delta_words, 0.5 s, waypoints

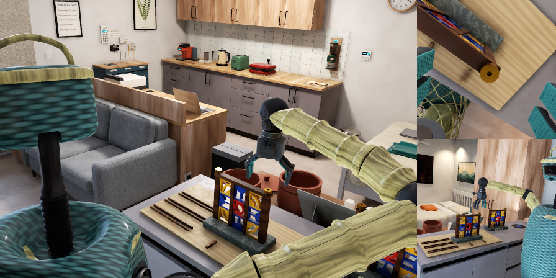R 213 531 1041, 2 100 4, 93 -1 -37, 112. Base. Camera 821, 1 36 93, 100 -4 0

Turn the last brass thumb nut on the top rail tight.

R left 50 up 10 tipaway 16 cw 8 tipright 8 B500500500
